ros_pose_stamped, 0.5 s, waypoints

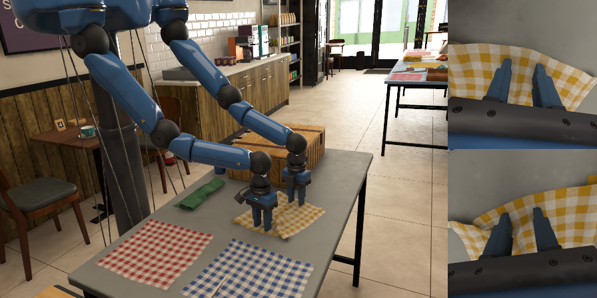R 575 -77 813, 0 0 -100, -97 25 0, 32. L 624 121 813, 0 -1 -100, 98 -21 0, 32. Base. Camera 993 -974 1451, -49 80 -34, 87 49 -7
right_pose: {position: {x: 0.5751, y: -0.0770, z: 0.8133}, orientation: {x: -0.613, y: 0.790, z: 0.000, w: 0.003}}
right_gripper: {position: 0.0322}
left_pose: {position: {x: 0.6243, y: 0.1214, z: 0.8133}, orientation: {x: 0.779, y: 0.627, z: -0.001, w: 0.003}}
left_gripper: {position: 0.0323}
base: {forward: 0.0000, left: 0.0000, turn_left: 0.000}

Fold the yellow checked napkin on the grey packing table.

right_pose: {position: {x: 0.5746, y: -0.0776, z: 0.8109}, orientation: {x: -0.613, y: 0.790, z: -0.001, w: -0.001}}
right_gripper: {position: 0.0262}
left_pose: {position: {x: 0.6244, y: 0.1217, z: 0.8109}, orientation: {x: 0.779, y: 0.627, z: -0.001, w: 0.003}}
left_gripper: {position: 0.0263}
base: {forward: 0.0001, left: 0.0000, turn_left: 0.000}
